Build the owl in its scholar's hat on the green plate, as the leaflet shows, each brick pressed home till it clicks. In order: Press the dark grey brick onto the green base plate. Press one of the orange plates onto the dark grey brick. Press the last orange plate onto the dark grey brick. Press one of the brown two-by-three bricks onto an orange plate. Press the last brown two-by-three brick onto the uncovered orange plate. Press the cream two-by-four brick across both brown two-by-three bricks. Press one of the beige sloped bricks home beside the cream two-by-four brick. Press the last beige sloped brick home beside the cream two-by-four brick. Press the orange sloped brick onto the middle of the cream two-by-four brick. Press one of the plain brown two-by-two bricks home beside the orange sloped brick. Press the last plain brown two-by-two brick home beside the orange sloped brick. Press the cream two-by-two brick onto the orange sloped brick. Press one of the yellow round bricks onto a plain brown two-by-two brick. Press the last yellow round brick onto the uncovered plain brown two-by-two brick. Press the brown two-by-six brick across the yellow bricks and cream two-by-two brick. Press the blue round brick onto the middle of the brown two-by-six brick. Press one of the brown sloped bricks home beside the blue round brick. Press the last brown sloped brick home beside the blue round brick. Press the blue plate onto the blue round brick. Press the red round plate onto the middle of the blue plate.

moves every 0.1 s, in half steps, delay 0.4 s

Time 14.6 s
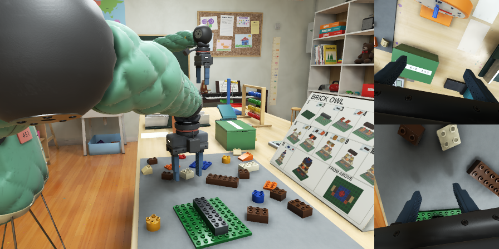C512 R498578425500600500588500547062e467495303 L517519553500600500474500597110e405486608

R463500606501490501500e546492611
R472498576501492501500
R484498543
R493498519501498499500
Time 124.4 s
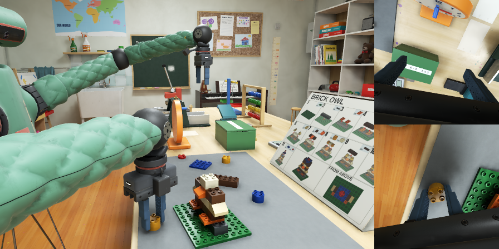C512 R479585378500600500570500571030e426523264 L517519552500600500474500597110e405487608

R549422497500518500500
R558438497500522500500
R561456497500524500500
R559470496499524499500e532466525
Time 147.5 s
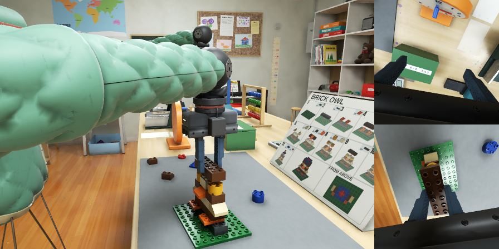C512 R511556384500600500594500534031e443506277 L517519552500600500474500597110e405487608

hold
hold
hold
R497514500
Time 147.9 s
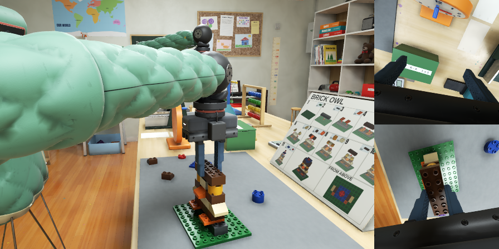C512 R511558383500600500594500533031e443506277 L517519552500600500474500597110e405486608

R496520502
R496524502
R499528501
R499528501
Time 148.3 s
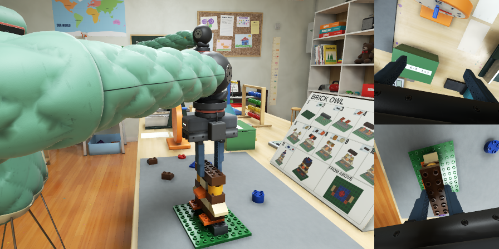C512 R511558383500600500594500533031e443507277 L517519552500600500474500597110e405487608

R496528502
hold
hold
R497514500
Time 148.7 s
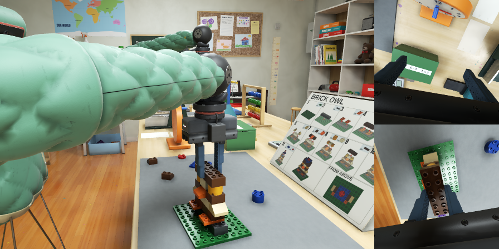C512 R511559383501600500594500533031e443507277 L517519553500600500474500597110e406487608

R497500500e506494506
R496498502
R496496502
hold
hold
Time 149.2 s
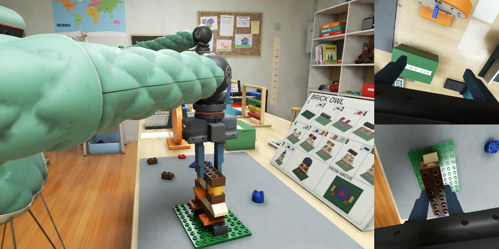C512 R511559383501600500594500533031e443507277 L517519553500600500474500597110e406487608

hold
hold
R497496503500500500515
hold
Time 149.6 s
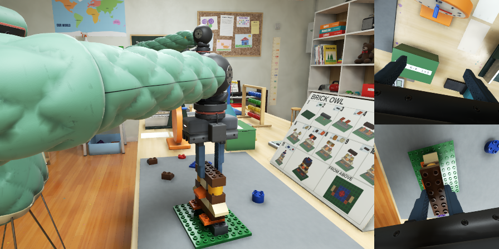C512 R511559383500600500594500533031e443506277 L517519552500600500474500597110e405487608

hold
hold
hold
R499480501
R499450501
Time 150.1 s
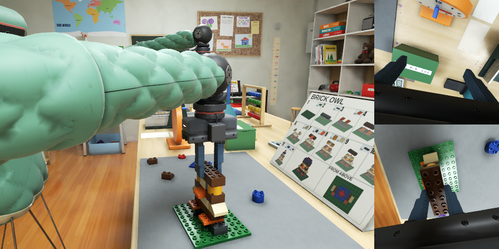C512 R511559384500600500594500533037e443506277 L517519552500600500474500597110e405487608

R506442506500504500500
R516454512500512500500
R537482527500524500500e539468540
R563504544500538500500e558462558
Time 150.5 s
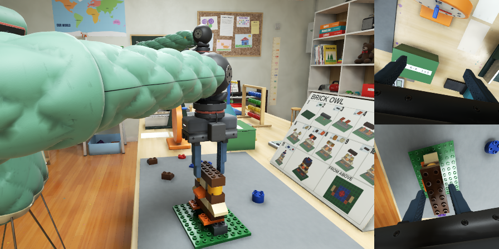C512 R511558384500600500594500533046e443506277 L517519552500600500474500597110e405487608

R583528557500548500500
R598548566500556500500
R598568566499556499500e587488591
R589578560500552497500e580498587
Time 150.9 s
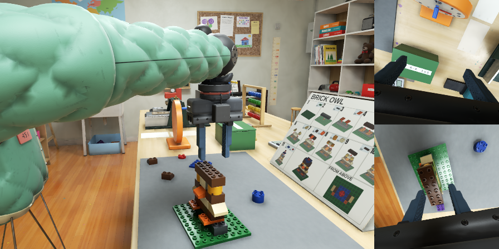C512 R513549385500600500596500528046e446501280 L517519553500600500474500597110e405487608

R572584549500544497500e568512573
R549580533500530497500e552522555
R523562516500514497500e533522535
R507542507501506499500
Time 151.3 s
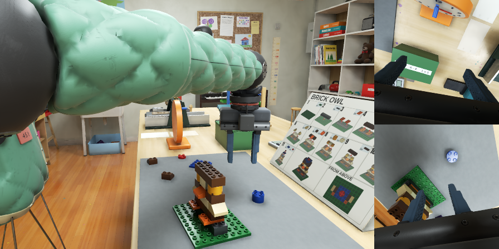C512 R534559398499600500599501488046e461497295 L517519553500600500474500597110e405487608

R500520500
hold
hold
hold
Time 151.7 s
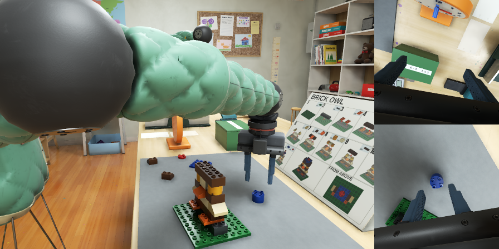C512 R545574406499600499594500466046e471499306 L517519553500600500474500597110e405487608

hold
hold
hold
R496496499
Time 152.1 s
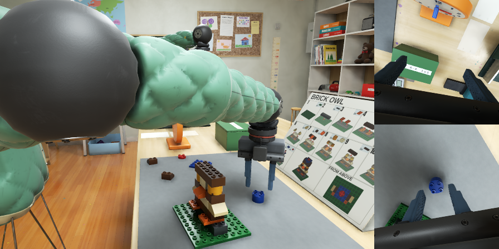C512 R546578406500600500594500465046e471500306 L517519553500600500474500597110e405487608

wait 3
R499516501
R497534503
R497538503
R499528501
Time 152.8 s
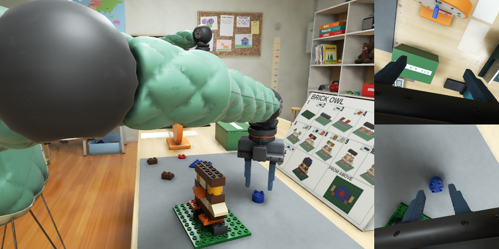C512 R546578406500600500594500465046e471500305 L517519553500600500474500597110e405487608

R497516500
hold
hold
hold
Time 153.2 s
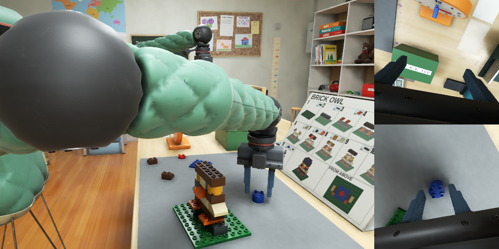C512 R546584406500600500594500465046e472503306 L517519553500600500474500597110e405487608

R499496501500500500460
R500496500500500500460
R499496501500500500460
R497496500499500499469
R497490500
